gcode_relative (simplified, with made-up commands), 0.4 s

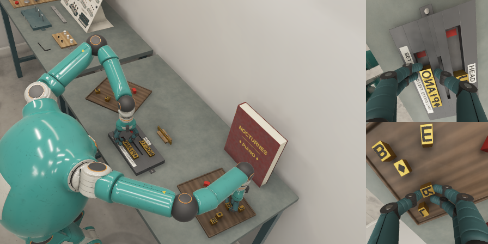R 555 -493 32, 0 0 -100, 54 84 0, 16, tips 0 -17 145, 12 19 147, -12 13 145. L 357 30 41, 0 0 -100, 93 -37 0, 26, tips 0 23 145, 12 -17 145, -12 -25 146. Base. Camera -229 -929 1336, 49 51 -71, 79 -59 12

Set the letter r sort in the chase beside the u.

T1 G91 G1 X-4.4 Y15.7 Z32.2 A0.0 B0.0 C3.0 S0.9
T2 G91 G1 X1.6 Y11.8 Z19.7 A0.0 B0.0 C0.0 S29.9
T2 M100 (thumb) 0.0 2.5 0.1
T2 M100 (index) 0.0 -7.0 1.2
T2 M100 (middle) 0.0 1.7 -0.1
